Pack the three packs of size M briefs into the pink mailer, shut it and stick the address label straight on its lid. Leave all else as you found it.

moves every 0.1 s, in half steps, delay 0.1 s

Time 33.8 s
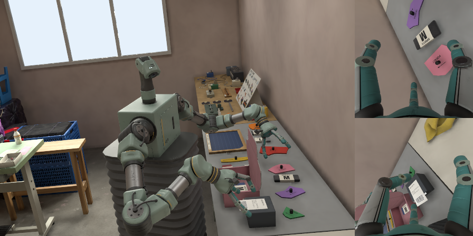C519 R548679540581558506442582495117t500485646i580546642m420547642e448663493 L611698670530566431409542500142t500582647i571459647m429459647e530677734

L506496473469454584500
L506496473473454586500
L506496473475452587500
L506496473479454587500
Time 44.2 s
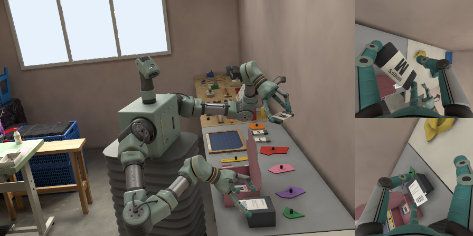C519 R548679540581558506442582496117t500485646i580546642m420547642e448663493 L602624609551566445545425451099t500515646i568461646m431461647e569644680

hold
L498498503500500500500 B499500501
B493496509
B482489523
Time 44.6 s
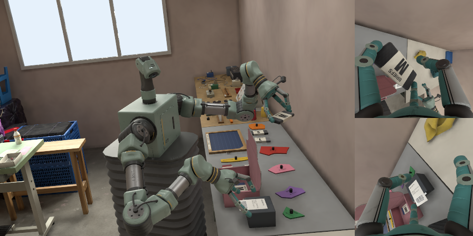C519 R548679540581558507442582495117t500485646i580546642m420547642e448663493 L602624610551566445545425451099t500515646i568461646m431461647e567644681

B470480539
R486492501499500497500 B460473552
B453469561
B451467565
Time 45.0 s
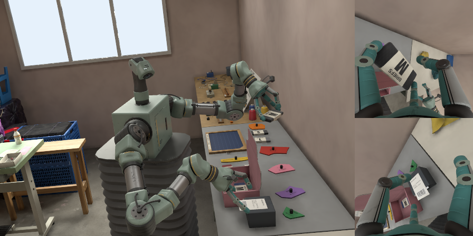C519 R543679550580558516444582488117t500485646i580546642m420547642e449663489 L588625626558566452550425457099t500515646i568461646m431461647e541643693

B452467565
B456470559
B464476548
B474483534
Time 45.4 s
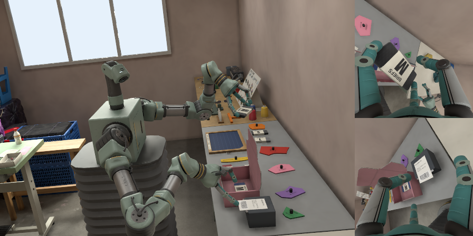C519 R532679561576557531447582478117t500485646i580546642m420547642e452663486 L562624644566566464557425467099t500515646i568461646m431461647e507644701

L504500505 B486491519
hold
hold
hold
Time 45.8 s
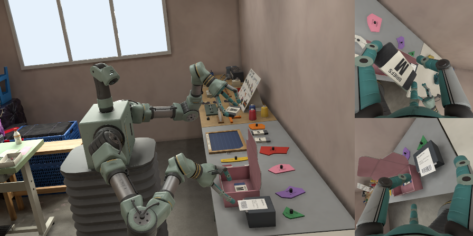C519 R530679564574557535448582476117t500485646i580546642m420547642e453664485 L556624648567566467559425470099t500515646i568461646m431461647e500644701

hold
hold
hold
hold
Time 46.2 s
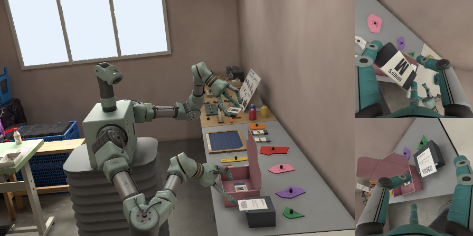C519 R530679564574557535448582475117t500485646i580546642m420547642e453663485 L556624648567566467559425470099t500515646i568461646m431461647e500644702

hold
hold
hold
hold
